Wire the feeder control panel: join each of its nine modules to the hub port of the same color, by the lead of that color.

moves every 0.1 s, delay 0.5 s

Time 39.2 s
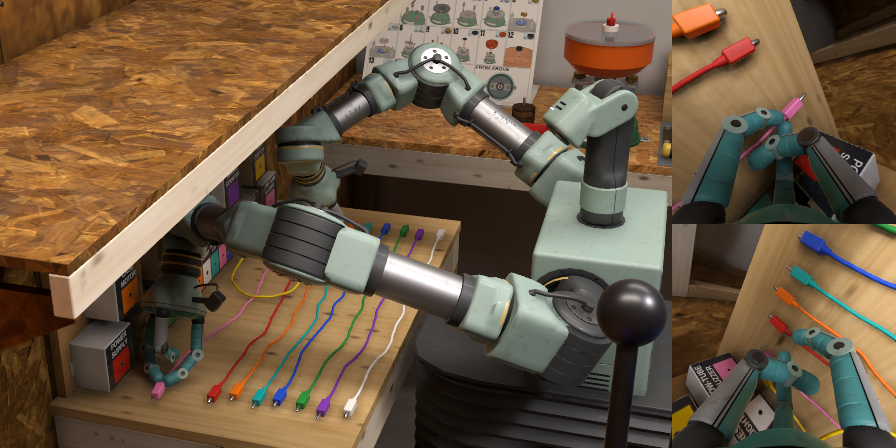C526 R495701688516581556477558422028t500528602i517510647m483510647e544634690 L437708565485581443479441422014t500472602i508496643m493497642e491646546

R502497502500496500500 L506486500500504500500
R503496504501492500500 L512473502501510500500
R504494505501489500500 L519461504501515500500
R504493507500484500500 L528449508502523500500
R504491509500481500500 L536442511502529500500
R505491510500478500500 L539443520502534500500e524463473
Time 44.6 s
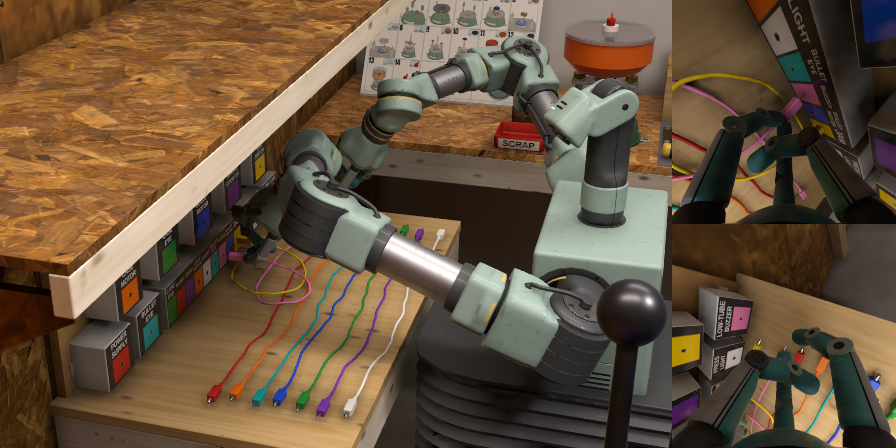C526 R499693708451581532568559456029t500528602i517510647m483510647e588641725 L461703655451584523419446523014t500472600i507495643m493496643e495648571

L499498499500500501500
hold
hold
L496498499
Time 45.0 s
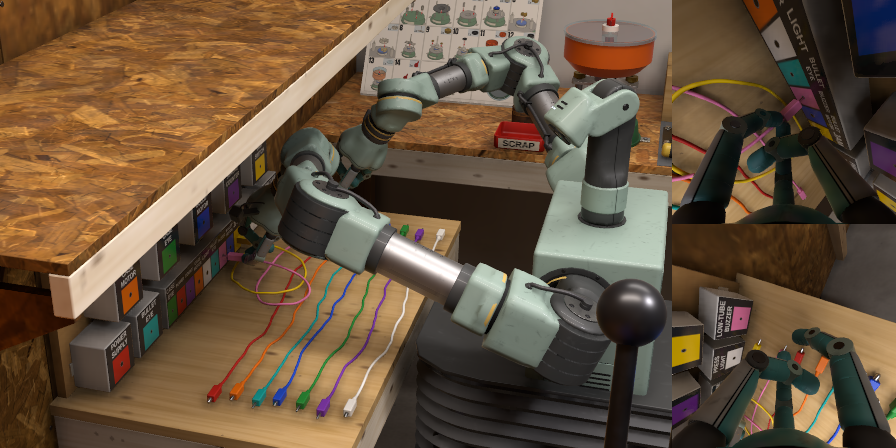C526 R499693708451581532568559456028t500528602i517510647m483510647e588641725 L461702654451584523419446523015t500472601i507494643m493495643e495648570

L493497499
L489496499
L486496500
L485497500t500500502
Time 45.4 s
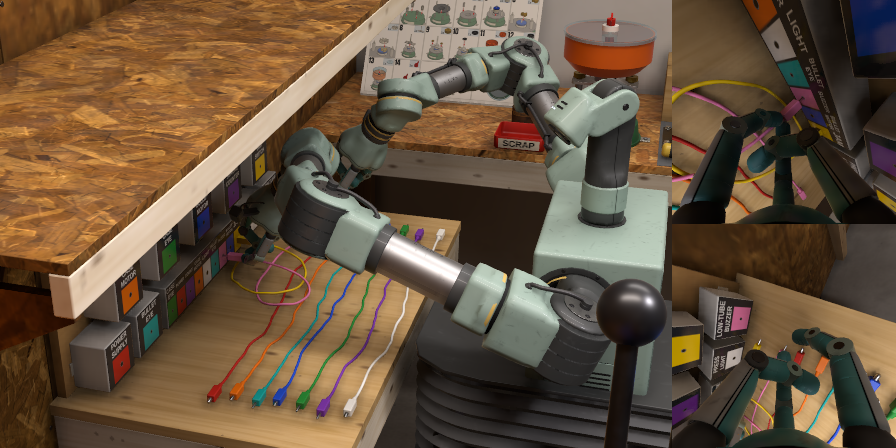C526 R499693708451581532568559456029t500528602i517510647m483510647e588641725 L461702654450584523419446523015t500472600i507494643m493495643e495648570

L484497501
L484497501i493506496m508509494
L485498501i494509495m508511494
L492499499t500500498i494509496m508512494
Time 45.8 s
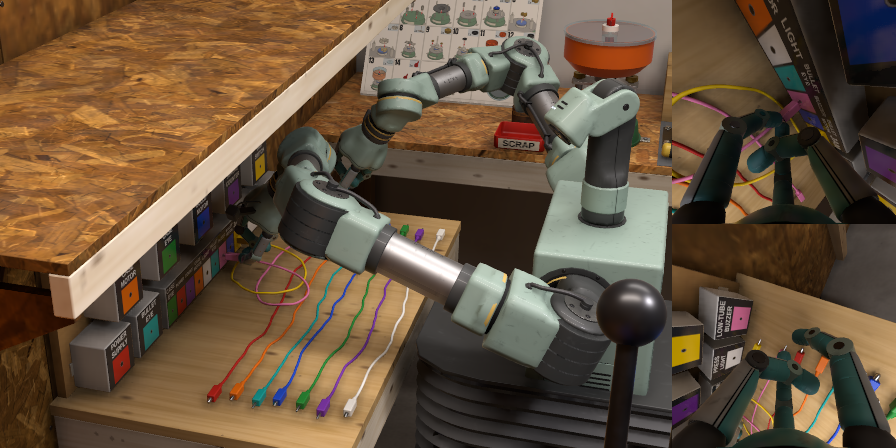C526 R499693708451581532568559456028t500528602i517510647m483510647e588641725 L459702654451584523419446523017t500472600i507492644m493492643e495648570

L497500498i493507496m509510494
L502501497
L507502497
hold
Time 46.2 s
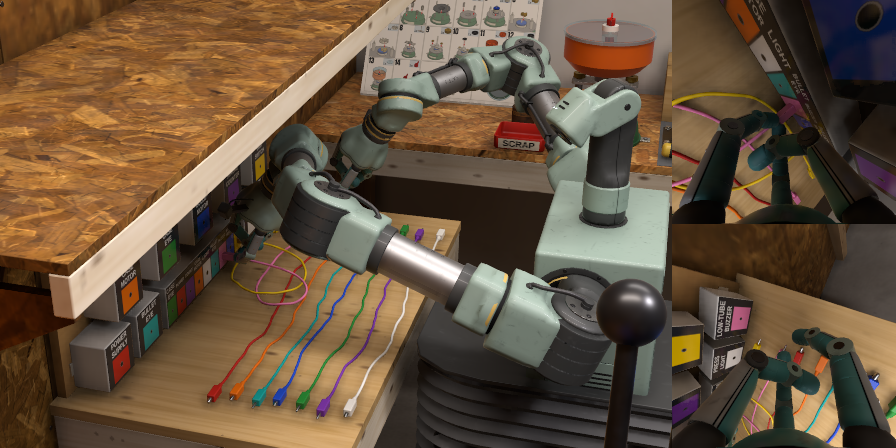C526 R500693708450581532568559456028t500528602i517510647m483510647e588641725 L456701654451584523419447524022t500472603i507488644m492488644e495649571

L505500498t500500501m509506494
Lt500500502i493500497m509503495
Lm509502495
Lm509501495
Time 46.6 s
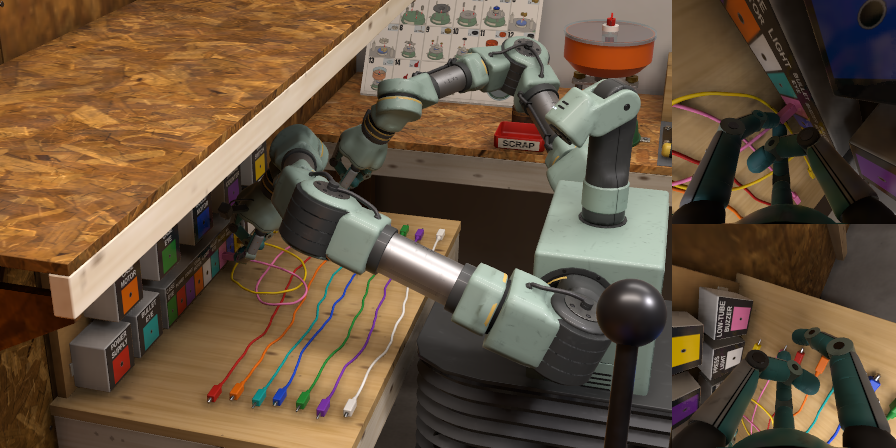C526 R499693708451581532568559456028t500528602i517510647m483510647e588641725 L457701654451584523419446523018t500472600i507492644m492491644e495648570

hold
Lt500500498i508495499m492495499
hold
L501498498i508496499m492496499
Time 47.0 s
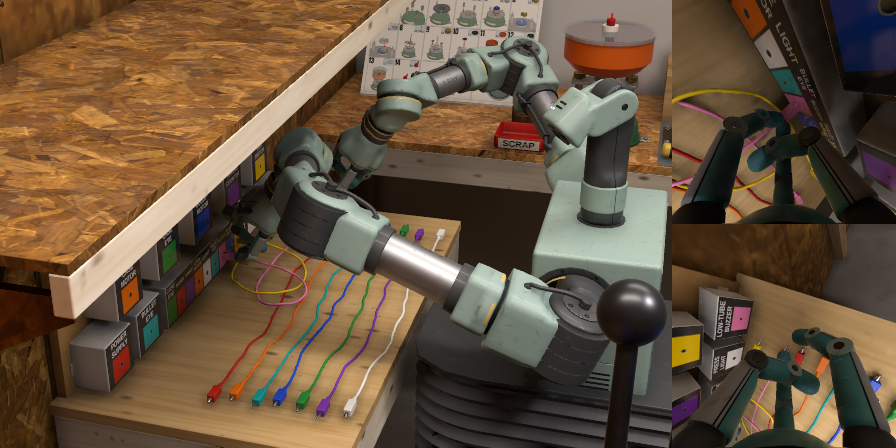C526 R499693708451581532568559456028t500528602i517510647m483510647e588641725 L458702654450583523419445523015t500472602i507494643m492494643e495648570

Li508497502m492497502
Li504499503m497499503
Lt500500501i501500503m500501503
Lt500500502i499501503m501501503
Lm501501502
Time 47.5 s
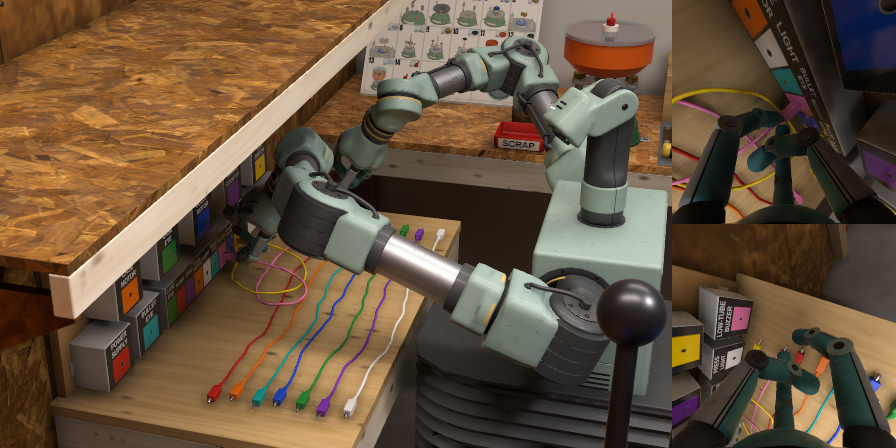C526 R499693708451581532568559456029t500528602i517510647m483510647e588641725 L458702654450583523419445523024t500472601i512491642m487491642e495648570

hold
hold
Li500501500
hold
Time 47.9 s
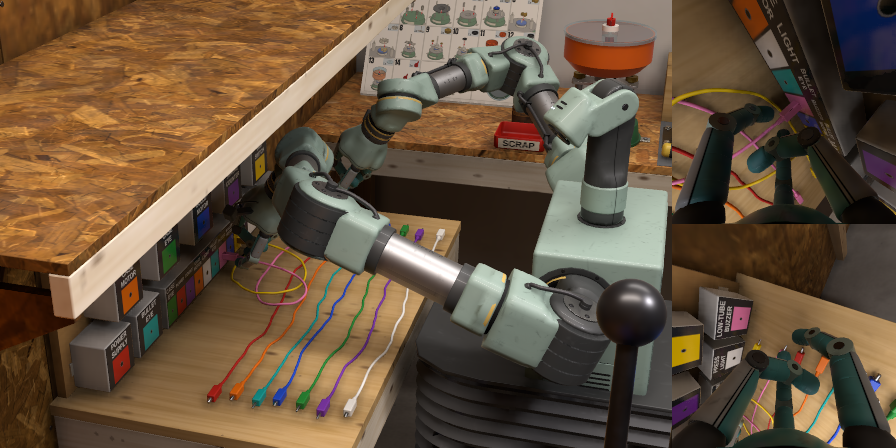C526 R499693708451581532568559456028t500528602i517510647m483510647e588641725 L458702654450583523419445523030t500471601i517489645m483490645e495648570

hold
hold
R500499498500501500500 L502495499
R500499496500504500500 L504491497500499500500
R499499493500508500500 L507486490500496500500
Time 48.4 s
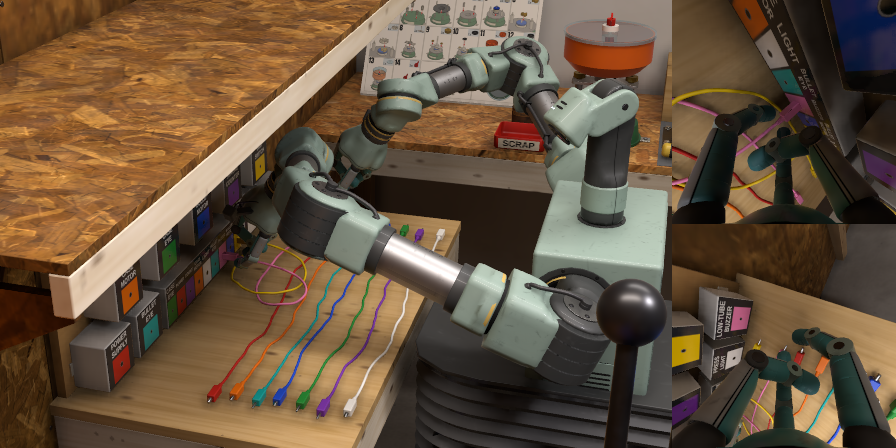C526 R499693708451581532568559456028t500528602i517510647m483510647e588641725 L458702654450583523419445523029t500471602i517490647m483490647e495648570

R498499489500512500500 L509483480500490500500
R497499486500516500500e474484483 L508484466499482500500
R496499484500519500500 L507487454498474500500
R495499483501522500500 L505490445498468500500
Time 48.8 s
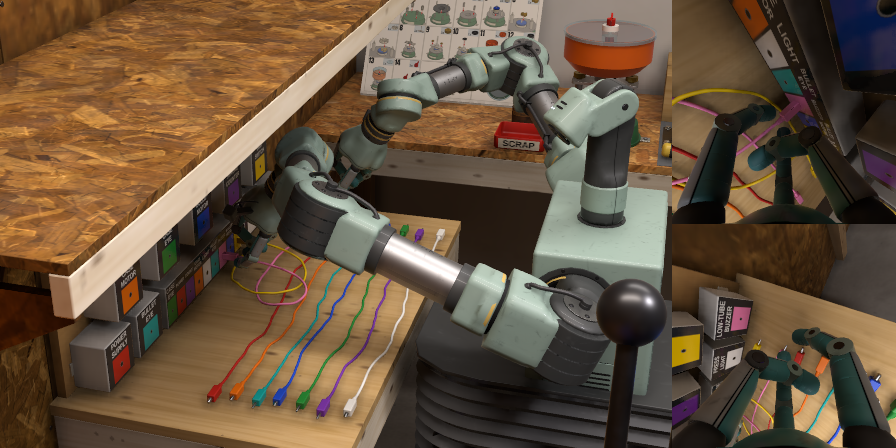C526 R499693707451581533567559455029t500528602i517510647m483510647e588640725 L458701654450583523419445523029t500472602i517490647m483490647e495648570

R495499482501523500500 L504492441498465500500
R495500481500523500500 L503493439498464500500
R495500482500523501500 L501495438498463499500
R495501482500523500500 L498496439498463499500
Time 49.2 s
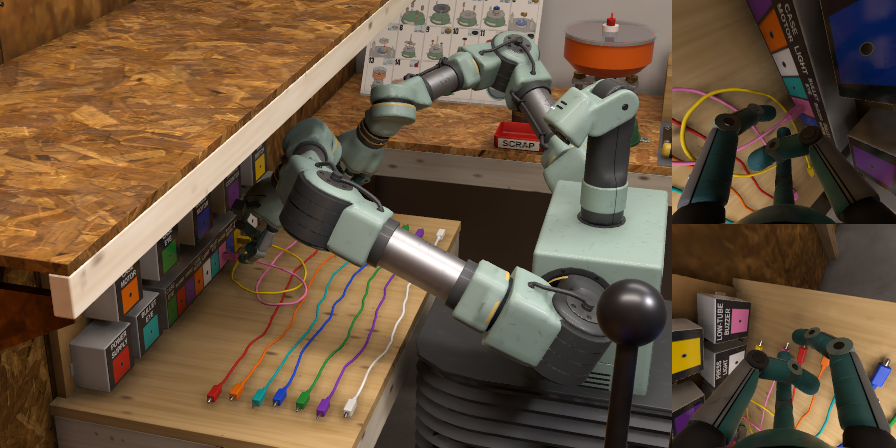C526 R498693704457581540559559445028t500528602i517510647m483510647e581636720 L461696645447584514417445510029t500472602i517490647m483490647e496641566

R495500482500523500500 L494497439497463499500
R495500482500523500500 L492498439497463500500
R495501482500523500500 L491498439497464500500
R495501483500523500500 L491499439498464500500
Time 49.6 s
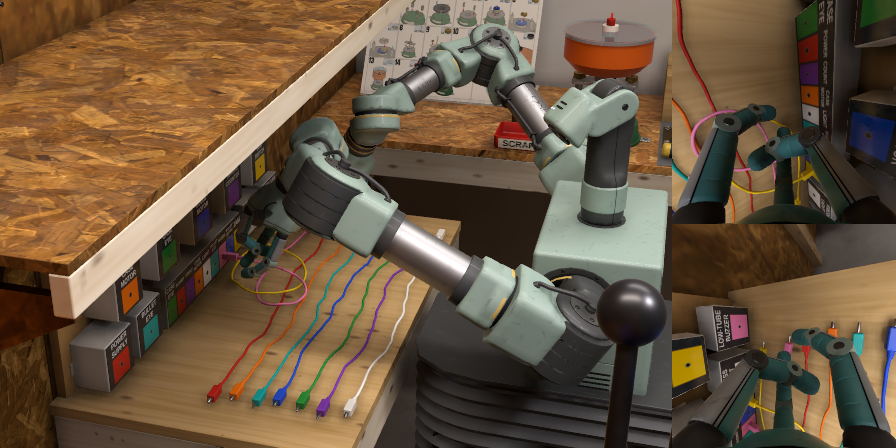C526 R497694699469581550543559432029t500528602i517510647m483510647e570631712 L461694625446584491419445478029t500471602i517490647m483490647e498635560

R496502484500523500500 L492500440498464500500
R496503486500523500500 L494501440498463500500
R497505489500523500500 L495502441497463500500
R498508493500523500500 L496504444497465500500
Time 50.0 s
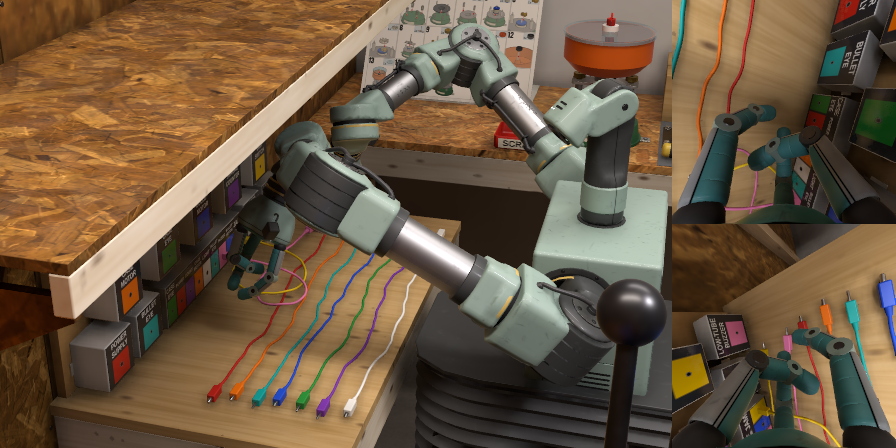C526 R495694693483581556524559423028t500528602i517510647m483510647e559629703 L459694604455583468435445448029t500472602i517490647m483490647e499632555

R500510496500522500500 L497506450498467500500
R500511499500520500500 L499511461498472500500
R501510501500517500500 L499515473499477500500
R501508502500513501500 L500515484499484500500
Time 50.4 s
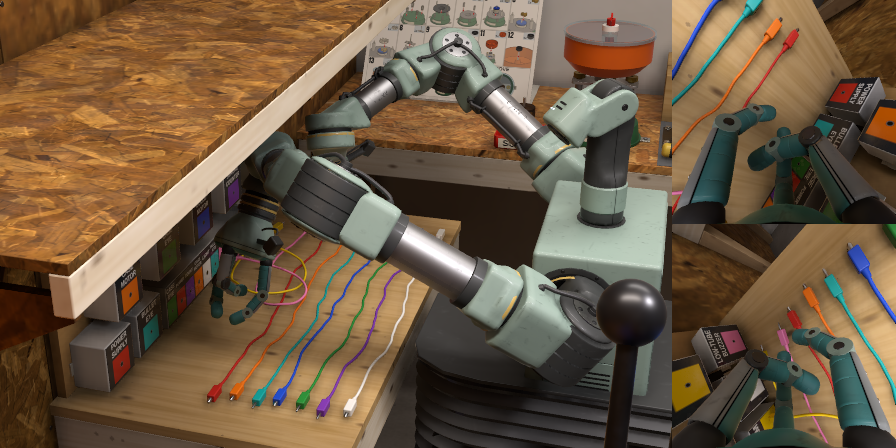C526 R494696689498581559503559419028t500528602i517510647m483510647e550629694 L457695584473583451461444427029t500471602i517490647m483490647e498632548

R501506502501509501500 L500512492499490500500
L501507496499494500500
R501500500500502500500
hold
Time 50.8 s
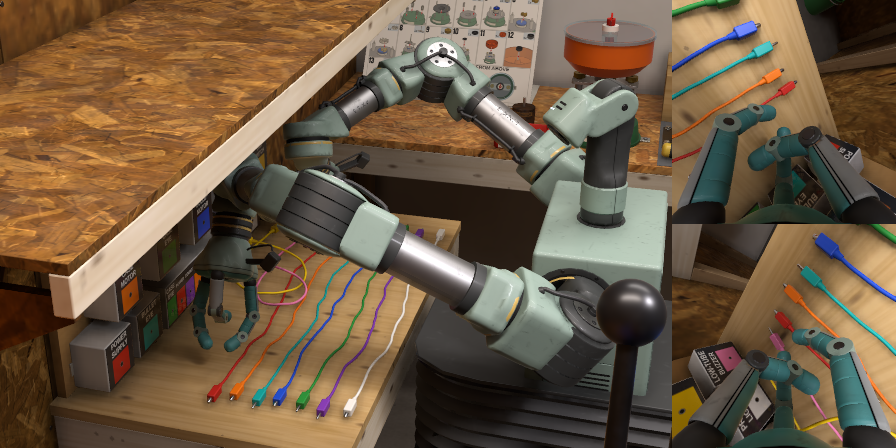C526 R494699688512581557484559421028t500528602i517510647m483510647e545633690 L457698569491581443488442419029t500472602i517490647m483490647e496635543

hold
hold
hold
R501499500
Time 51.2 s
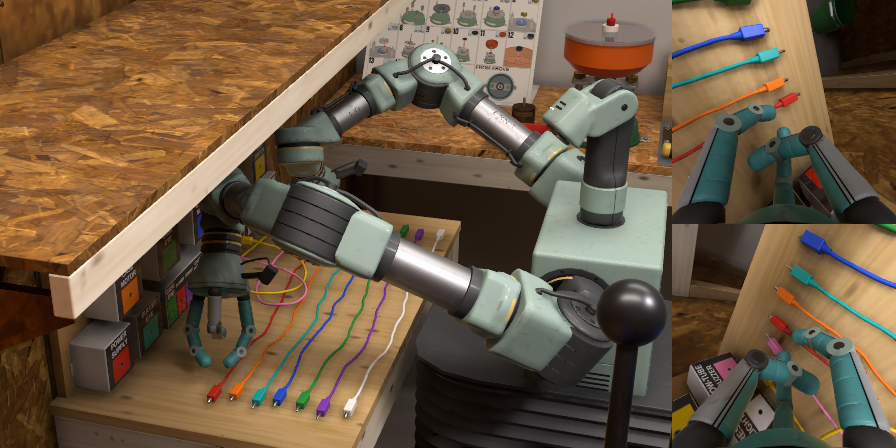C526 R494701688516581557477559423028t500528602i517510647m483510647e543634690 L457701567497581441496441419029t500471602i517490647m483490647e495637543

hold
R502499501
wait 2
R501499500
hold
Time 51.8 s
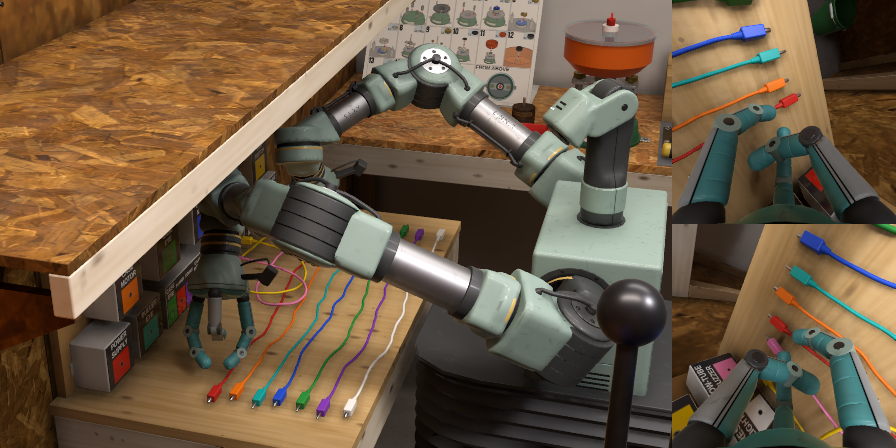C526 R494701688517581556477559422028t500528602i517510647m483510647e543634690 L457702567497581441496441419029t500471602i517490647m483490647e495638543

hold
hold
R502503504500498500500 L501501497500502500500
R504508508500496500500 L502504493500504500500
R505513512500495500500 L502508489500506500500
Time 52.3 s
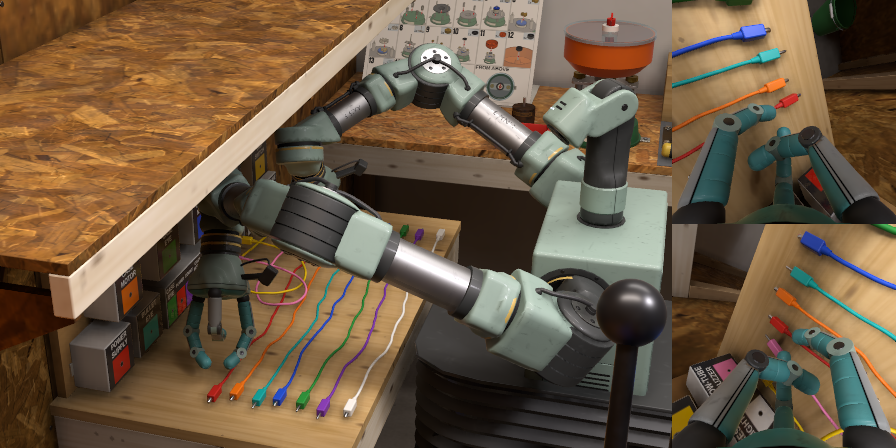C526 R495701689517581556477559422029t500528602i517510647m483510647e544634690 L457702567497581441496441419029t500471602i517490647m483490647e495638543

R505516512500495500500 L502510487501506500500
R504514509 L501511490
R502510506 L501511493
R501505502 L501509497
L501506498
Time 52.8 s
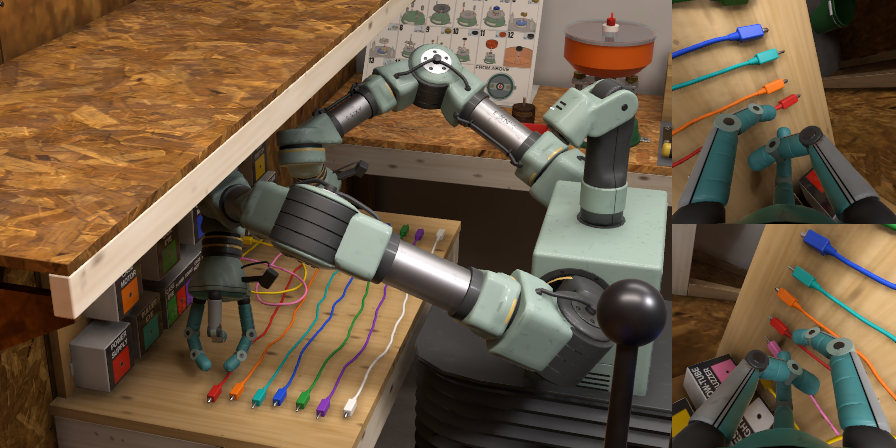C526 R495704691515581557480559422028t500528602i517510647m483510647e544635692 L457703566495581441493441419029t500472602i517490647m483490647e494638541

Ri500504500m499503500 L500503499
Ri500506501m499505501 Li500499500
Ri501508501m498507501 Li500497500
Ri501509502m498509502 Li500496501m499497502
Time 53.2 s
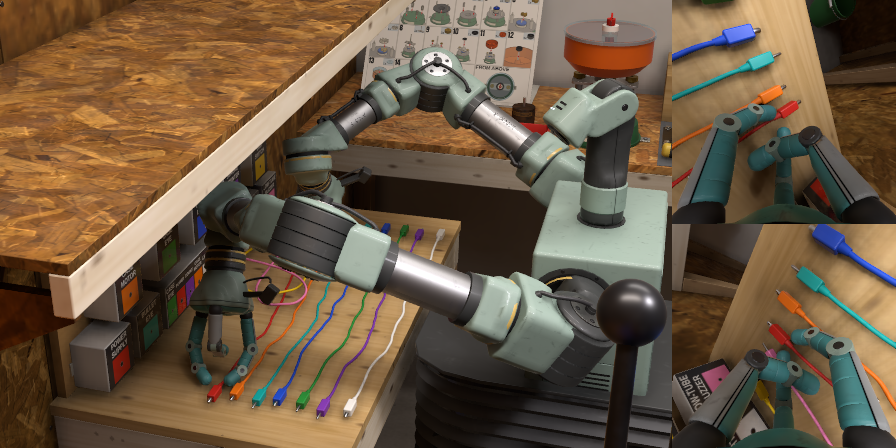C526 R496707693513581557482559421027t500528602i516508646m484508646e545638695 L457707563493581442490442419029t500471602i517490647m483490647e494640537

R501502501i501511503m498510503 Li500494501m499496502
Li500493502m498495503
Li485506495m514506495
Li485507493m516508491
